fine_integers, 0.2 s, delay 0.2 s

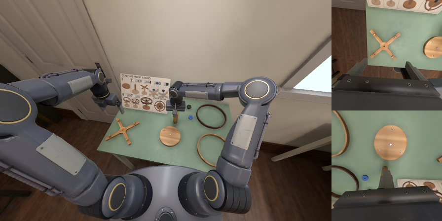R 478 -71 165, 0 0 -100, 8 100 0, 0. L 452 296 262, 0 0 -100, -21 -98 0, 110. Base. Camera 49 -1 763, 62 -2 -79, -2 -100 0
47754,-7103,16479,1249,31362,-38,0,45191,29563,26171,31212,-3253,15,11000,0,0,0

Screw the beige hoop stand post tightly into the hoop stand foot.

49001,-7529,17236,5419,30938,-57,4000,45198,29565,26170,31211,-3253,12,11000,2,-2,0
